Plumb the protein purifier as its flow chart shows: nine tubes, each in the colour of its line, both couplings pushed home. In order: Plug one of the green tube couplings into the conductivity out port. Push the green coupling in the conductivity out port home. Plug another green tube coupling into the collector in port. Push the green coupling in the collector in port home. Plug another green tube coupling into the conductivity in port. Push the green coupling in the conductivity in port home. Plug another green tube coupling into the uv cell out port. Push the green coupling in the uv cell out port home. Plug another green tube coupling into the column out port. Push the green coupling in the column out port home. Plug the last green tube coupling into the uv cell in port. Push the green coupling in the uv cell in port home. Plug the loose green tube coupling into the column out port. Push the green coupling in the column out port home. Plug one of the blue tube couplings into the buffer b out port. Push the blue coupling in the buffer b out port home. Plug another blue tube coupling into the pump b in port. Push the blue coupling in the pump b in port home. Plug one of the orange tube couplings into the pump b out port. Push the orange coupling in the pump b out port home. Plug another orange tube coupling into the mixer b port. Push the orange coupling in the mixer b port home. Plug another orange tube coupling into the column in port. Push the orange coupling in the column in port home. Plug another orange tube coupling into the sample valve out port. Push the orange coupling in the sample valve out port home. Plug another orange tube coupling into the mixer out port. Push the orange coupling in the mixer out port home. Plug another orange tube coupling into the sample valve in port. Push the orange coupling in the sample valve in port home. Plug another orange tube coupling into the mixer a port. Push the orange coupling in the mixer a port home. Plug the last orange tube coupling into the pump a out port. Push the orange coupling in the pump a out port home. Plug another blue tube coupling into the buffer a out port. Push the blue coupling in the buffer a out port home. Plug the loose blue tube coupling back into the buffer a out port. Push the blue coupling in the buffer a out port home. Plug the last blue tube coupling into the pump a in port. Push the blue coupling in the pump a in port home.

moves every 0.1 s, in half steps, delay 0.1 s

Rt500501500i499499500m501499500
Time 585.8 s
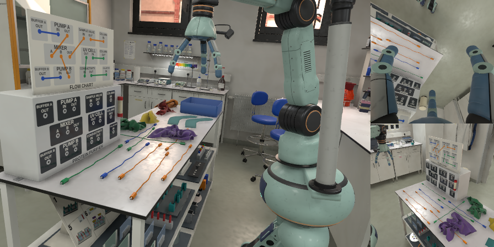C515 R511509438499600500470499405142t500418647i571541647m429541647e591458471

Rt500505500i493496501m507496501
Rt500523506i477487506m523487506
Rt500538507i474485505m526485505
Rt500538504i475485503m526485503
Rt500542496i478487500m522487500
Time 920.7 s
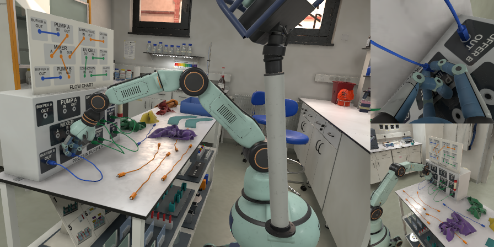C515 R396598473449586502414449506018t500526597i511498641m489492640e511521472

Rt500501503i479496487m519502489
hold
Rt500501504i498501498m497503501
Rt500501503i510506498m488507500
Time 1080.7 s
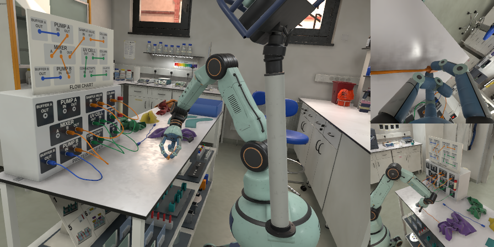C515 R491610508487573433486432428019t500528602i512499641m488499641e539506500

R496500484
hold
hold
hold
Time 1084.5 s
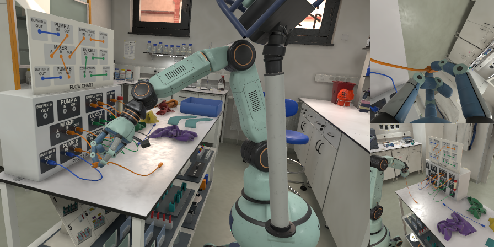C515 R440578417452574453447433449019t500528602i512499641m488499641e546496468

R457490553501546501500
R462492549500542500500
R467496546501540499500
R470498547503538500500
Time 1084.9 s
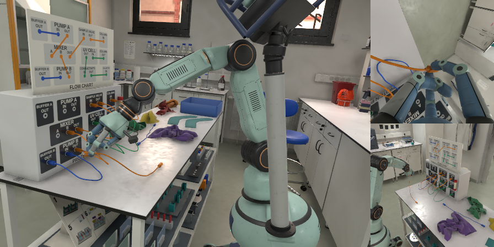C515 R431576428440574470433433469019t500528602i512499641m488499641e546497468

R467496546501536501500
R467496549501538501500
R464498558501542499500
R457496565501546499500
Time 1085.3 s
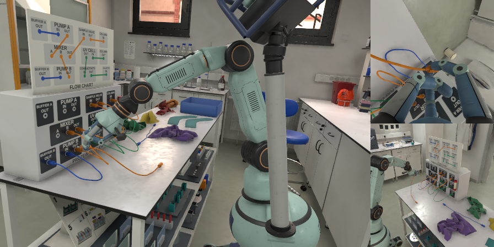C515 R425576437435574486427433485018t500528602i511499641m488499641e544498468

R446498576501550499500
R434500579503550500500
R426504567503540500500
R423508553501530501500
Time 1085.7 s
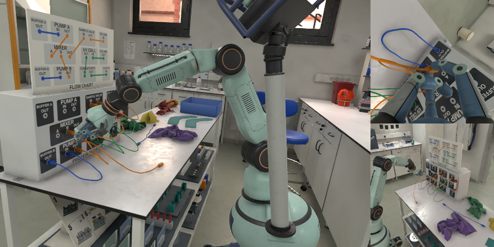C515 R414575453435575509426434511018t500528602i511499641m488499641e535502466

R435510536500516500500
R452510520
R476506510
R491502503501500501500
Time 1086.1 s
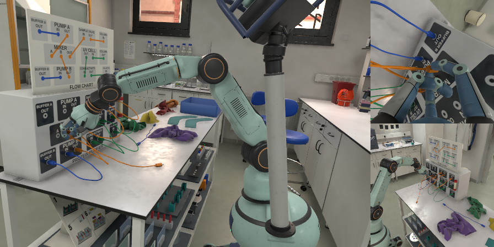C515 R400577462437576517427435521018t500528602i511499641m488499641e523510465

hold
hold
hold
R499500501499502496500
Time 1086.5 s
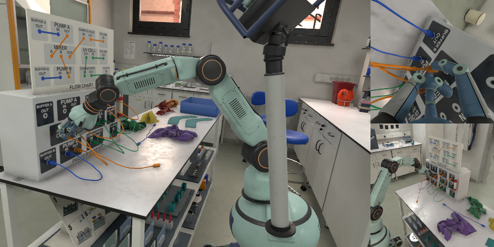C515 R399577462436575518428434521018t500528602i511499641m488499641e522511465

R496500501497502489500
R493500501496502484500
R496498501494504486500
R496498501496504487500
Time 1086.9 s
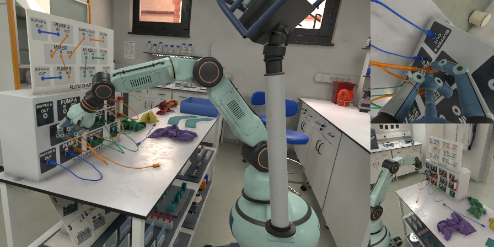C515 R399577462443581517423441523018t500528602i511499641m488499641e518514465

R496498501496502487500
hold
R496500501
R484500504
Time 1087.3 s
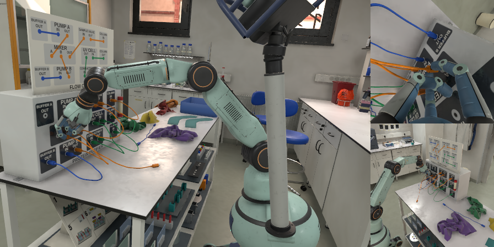C515 R398577462449585516419447526018t500528602i511499641m488499641e516516464

R472500508
R469500508
R476498507500500500500
R483496506
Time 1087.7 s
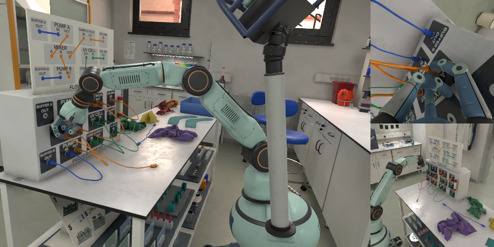C515 R394577463450585516419447526019t500528602i511495640m488496640e511521464

R484498504
hold
R494500503
R503500500
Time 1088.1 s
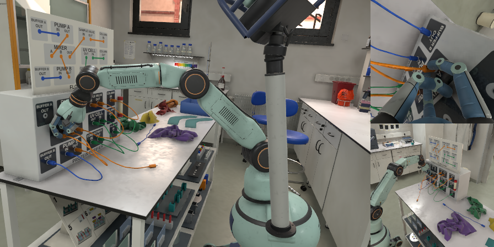C515 R392576464450585516419448526021t500528602i511492638m488493638e510523464

R509500497
R507500499
hold
hold
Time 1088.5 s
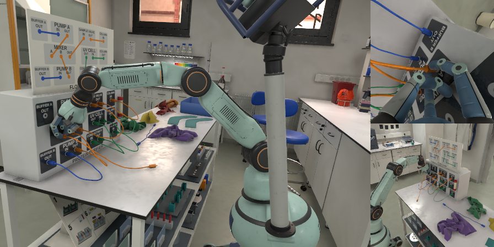C515 R393577464449585516419447526019t500528602i511495640m488496640e511521464

hold
Ri513507501m489507500
Ri510506499m490506498
Ri510506498m490506498
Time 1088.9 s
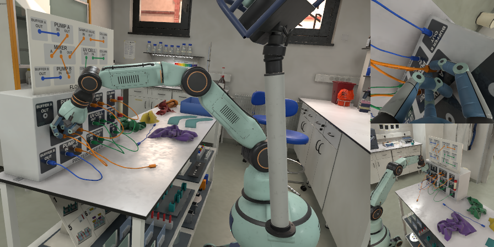C515 R394577464449585516419447526022t500528602i515498639m486499639e511521464

Ri508508503m492507503
Ri500507506m501506506
Ri494505504m506503504
Rt500500499i494503504m506502504
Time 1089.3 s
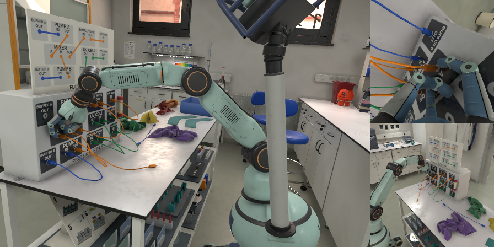C515 R394577464449585516419447526032t500528602i521508644m480508643e511521464

Ri496502503m503502503
hold
Rt500500501i498502503
Ri497503503
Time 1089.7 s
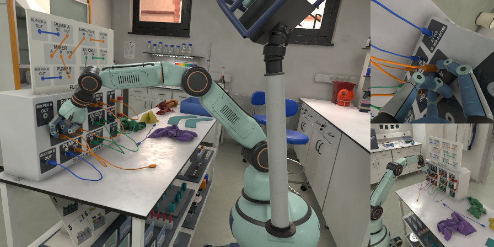C515 R394577464449585516419447526029t500528602i517508647m483510646e511521464

hold
R500496500t500488522i499501499m501500501
R506474497t500452543i505504498m496502501
R513454496t500452538i507505498
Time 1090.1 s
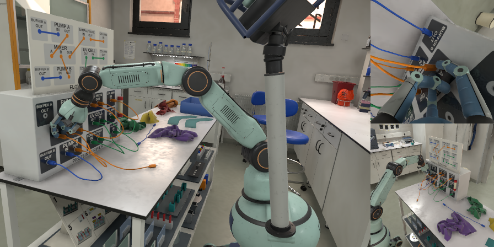C515 R394574463449585516419447526018t500513627i516509647m482510647e512520464

R520458494497500500500i506503499m497502500
R521472496493500504500t500486504i502501500
R523480497483500511500
R524482496472500520500t500498500
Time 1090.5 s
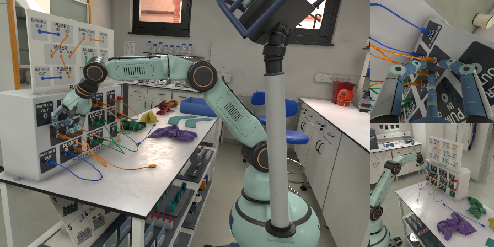C515 R398568462447584512421446528031t500478646i521512646m480512647e516516465

R524482496466502525500t500498501
R524484496466506528500t500499501
R525486494464512529500
R523488494463516531500
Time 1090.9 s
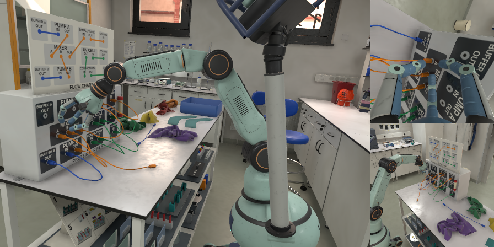C515 R403563461430571494435440547032t500476647i521512646m479512647e532504470

R514498494464518532500
R507508496467520530500
R497516500470528530500
R487524504470538535500
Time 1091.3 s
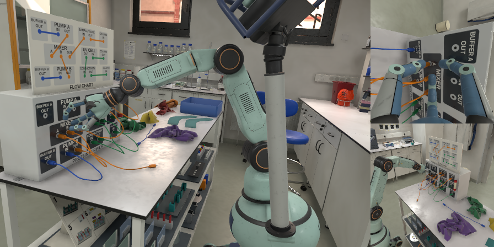C515 R405563460416553490455442568032t500476647i521512646m479512647e538500471

R479532501473546538500
R475536503479552538500
R477542506486550531500
R479546504493538521500
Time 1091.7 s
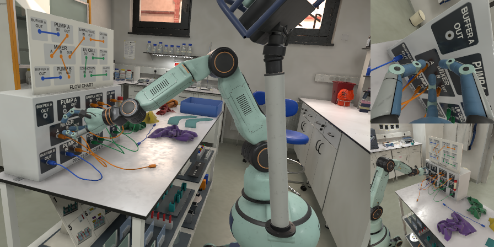C515 R400570461405529513496450587032t500476647i521512646m479512647e532504468

R483542503499524513500
R489534500500510503500
R493522499
R497510500500500500500
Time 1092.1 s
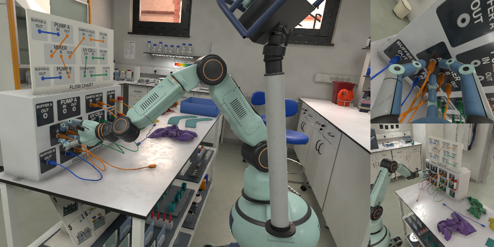C515 R397578463407524527513452587032t500476647i521512646m480512647e522511463

hold
Rm499500500
hold
R499498499t500505500i496498500m504497500
hold
R497498500501500501500t500505500i496498500m505497500
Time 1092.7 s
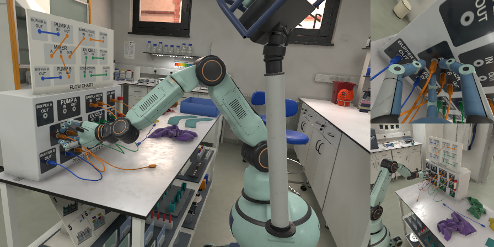C515 R397578463407524527513452587030t500477647i520512646m480512647e522511463

Rt500505500i496498500m505497500
Rt500505500i496497500m505497500
Rt500505500i496497500m505497500
Rt500505500i496497500m503498500
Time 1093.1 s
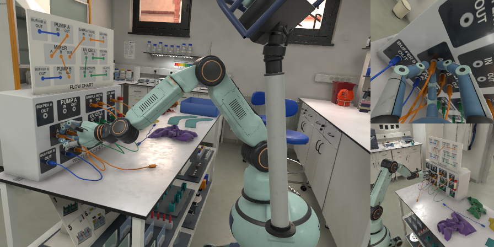C515 R396578463406523527513452587017t500484647i515509647m486508647e521511463

R499500499t500500499i496498500m501500499
R497500500i495498500
Ri495498500
R499500501t500507497i492495495m510494495
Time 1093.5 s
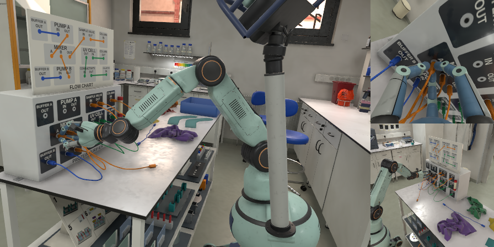C515 R396578462406523527513452587012t500485646i511506647m487508647e521511463

R497500500t500522488i475486480m527484481
R494500500t500532479i465480465m538478465
R493502501t500531478i465480465m538478464
R487502504t500532477i465480463m539478462
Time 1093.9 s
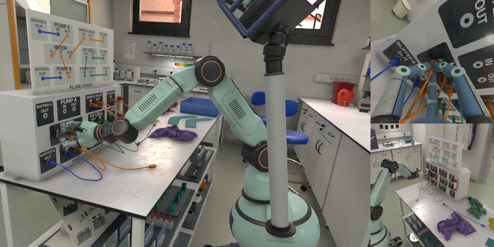C515 R396578462406523527513452587007t500488646i508505645m488507646e521512463

R483502506t500534474i462478458m541476457
R480504506
R477504506
R476506507
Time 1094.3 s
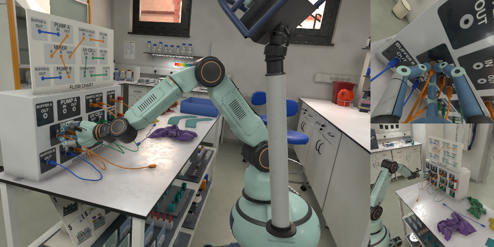C515 R395578463406523527513452587006t500489645i507505645m488507646e520512463

hold
hold
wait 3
R491504503
R499504501
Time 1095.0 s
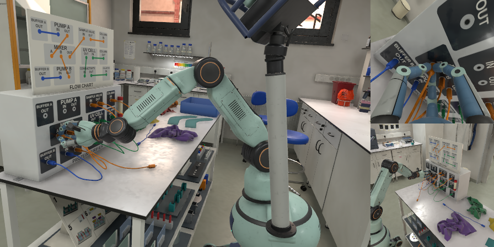C515 R394578463406523527513452587006t500489645i507505645m488507646e520513463

R500504500
R503504500
R503504500
hold
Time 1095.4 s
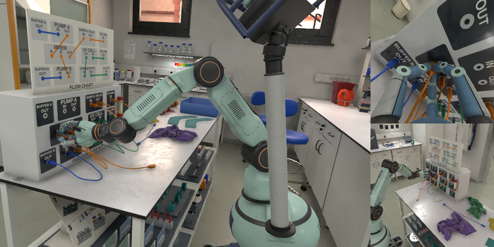C515 R394578463406523527513452587006t500489645i508505645m489507646e520512463

hold
Rt500530478i466479464m538478463
Rt500515490i481488484m523487483
Rt500495500i504502499m500500498
Rt500488502i513507502m491505501
Rt500487502i514508502m489506501
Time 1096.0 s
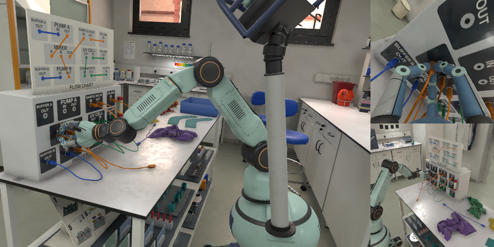C515 R394578463406523527513452587009t500487645i509505645m488507646e520512463

Ri512507502m489506501
Rt500497500i504502500m492504500
Rt500501500m495502500
R509486497i498499500
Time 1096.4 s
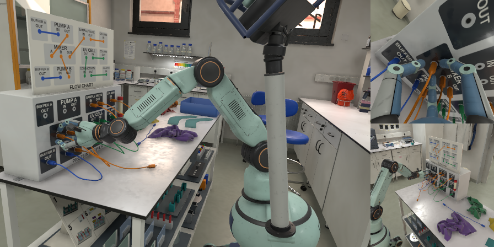C515 R394578463406523527513452587036t500475647i523513647m477513646e520512463

R523464494499498501500m499500501
R550450490489492500500m501500501
R582452486476486493500m503499500
R608460486463482486500m504498500
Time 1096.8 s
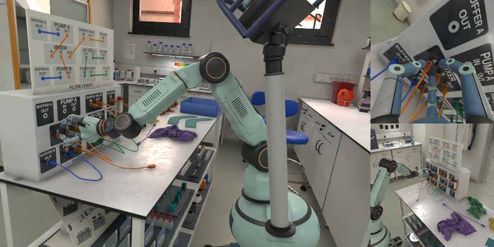C515 R402571461405525522509457590035t500476647i521512647m475514647e533503466

R615474491455480477500
R610484498453484473500
R596492503459492470500
R586496505463496469500
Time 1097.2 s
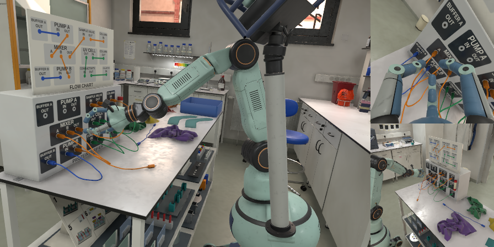C515 R423566459408540502494483598032t500476647i521512647m479512647e552494471

R586500510465502464500
R592506522465508459500
R595508527469514452500
R589512533476522448500
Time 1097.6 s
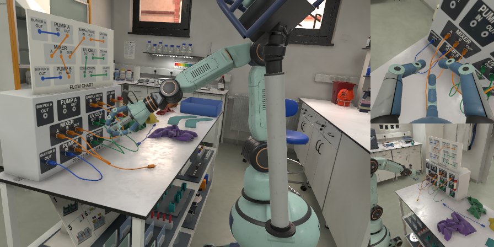C515 R443566460421560488494511599032t500476647i521512647m479512647e570491473

R580514533483526449500
R575516533489528449500
R571520532493530448500
R563524530497532449500
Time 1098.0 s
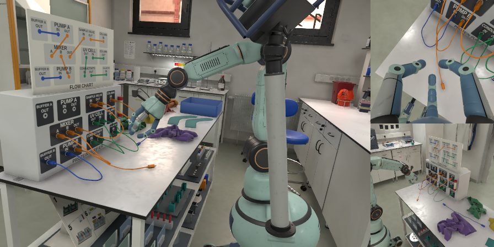C515 R462570467445583490517523596032t500476647i521512647m479512647e578490473

R556528529503532449500
R549532527507532451500
R542538526512532449500
R537542526516530451500
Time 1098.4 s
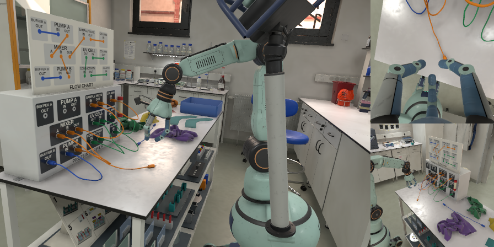C515 R477577474481598501548508587032t500476647i521512647m479512647e569491473

R530546524519528451500
R522550523521526453500
R514556523524526453500
R506560523529524455500
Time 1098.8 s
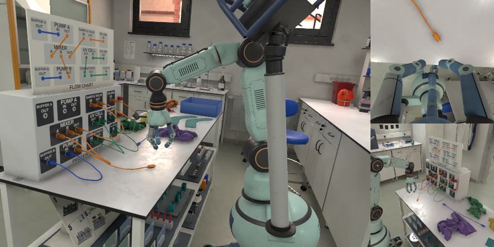C515 R484588479518597515563477574032t500476647i521512647m479512647e550495473

R491564520531522458500
R477564517533520462500
R462558513533518470500
R450550510530514479500
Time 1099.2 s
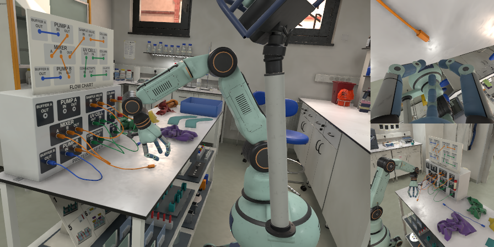C515 R483599483546584528562446557032t500476647i521512647m479512647e530505471

R453534507523510489500
R460522503514506497500
R479510501507502501500
hold
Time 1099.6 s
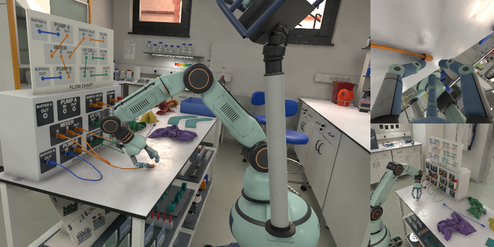C515 R473607485557573537560432541032t500476647i521512647m479512647e513519468

R500500500
hold
Rt500508500i502501500m498501500
Rt500525493
